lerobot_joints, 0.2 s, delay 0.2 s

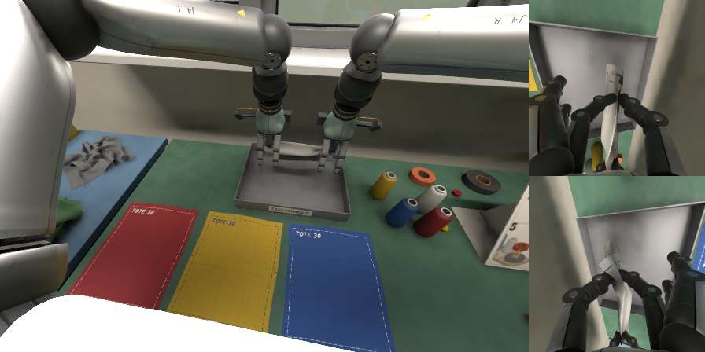R joints 121 22 -114 94 -70 12 -18, 619 -107 989, 29 0 -96, -96 0 -29, 0, tips 0 -12 145, 23 78 145, 0 6 148, -23 78 145. L joints 123 16 -116 92 -68 14 -14, 620 71 987, 29 0 -96, 96 1 29, 0, tips 0 10 146, 23 -78 145, 0 -7 148, -23 -78 145. Torso joints 649. Base. Camera 133 13 1373, 65 11 -75, 16 -99 0
{"right_j1.pos": 121.5, "right_j2.pos": 21.6, "right_j3.pos": -114.1, "right_j4.pos": 94.4, "right_j5.pos": -70.5, "right_j6.pos": 12.0, "right_j7.pos": -18.0, "right_grip.pos": 0, "right_thumb_x.pos": 0.0, "right_thumb_y.pos": -11.7, "right_thumb_z.pos": 145.1, "right_index_x.pos": 23.0, "right_index_y.pos": 77.9, "right_index_z.pos": 144.8, "right_middle_x.pos": 0.0, "right_middle_y.pos": 6.1, "right_middle_z.pos": 147.9, "right_ring_x.pos": -23.0, "right_ring_y.pos": 77.5, "right_ring_z.pos": 145.0, "left_j1.pos": 122.6, "left_j2.pos": 15.8, "left_j3.pos": -116.4, "left_j4.pos": 92.1, "left_j5.pos": -67.5, "left_j6.pos": 14.1, "left_j7.pos": -13.8, "left_grip.pos": 0, "left_thumb_x.pos": 0.0, "left_thumb_y.pos": 10.2, "left_thumb_z.pos": 146.3, "left_index_x.pos": 23.0, "left_index_y.pos": -78.1, "left_index_z.pos": 144.6, "left_middle_x.pos": 0.0, "left_middle_y.pos": -7.4, "left_middle_z.pos": 147.9, "left_ring_x.pos": -23.0, "left_ring_y.pos": -77.9, "left_ring_z.pos": 144.8, "t1.pos": 648.6, "forward.pos": 0.0, "left.pos": 0.0, "turn_left.pos": 0.0}

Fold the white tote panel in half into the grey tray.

{"right_j1.pos": 125.6, "right_j2.pos": 23.0, "right_j3.pos": -113.7, "right_j4.pos": 98.5, "right_j5.pos": -69.7, "right_j6.pos": 8.4, "right_j7.pos": -15.4, "right_grip.pos": 0, "right_thumb_x.pos": 0.0, "right_thumb_y.pos": 11.4, "right_thumb_z.pos": 133.3, "right_index_x.pos": 23.0, "right_index_y.pos": 78.0, "right_index_z.pos": 144.7, "right_middle_x.pos": 0.0, "right_middle_y.pos": -30.7, "right_middle_z.pos": 123.1, "right_ring_x.pos": -23.0, "right_ring_y.pos": 77.6, "right_ring_z.pos": 144.9, "left_j1.pos": 126.2, "left_j2.pos": 17.1, "left_j3.pos": -114.9, "left_j4.pos": 95.3, "left_j5.pos": -68.1, "left_j6.pos": 10.3, "left_j7.pos": -12.0, "left_grip.pos": 0, "left_thumb_x.pos": 0.0, "left_thumb_y.pos": -16.8, "left_thumb_z.pos": 131.4, "left_index_x.pos": 23.0, "left_index_y.pos": -77.7, "left_index_z.pos": 144.8, "left_middle_x.pos": 0.0, "left_middle_y.pos": 30.8, "left_middle_z.pos": 123.2, "left_ring_x.pos": -23.0, "left_ring_y.pos": -78.8, "left_ring_z.pos": 144.6, "t1.pos": 648.0, "forward.pos": 0.1, "left.pos": 0.1, "turn_left.pos": 0.0}
